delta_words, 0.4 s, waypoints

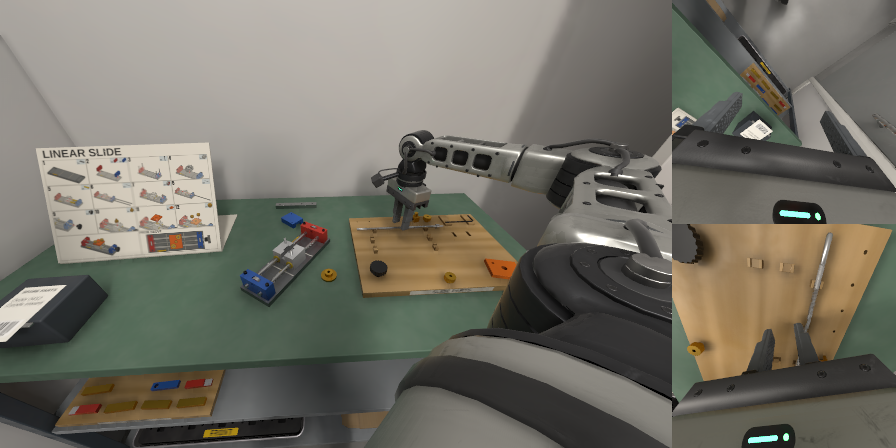R 181 363 510, 0 100 -1, -40 1 92, 28. L -451 143 13, 0 100 0, -73 0 -68, 110. Base. Head -43 36. Camera 444, 0 59 81, 100 0 0

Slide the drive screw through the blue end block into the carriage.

R right 47 down 10 away 41 tipaway 1 cw 20 L away 1 B500500500
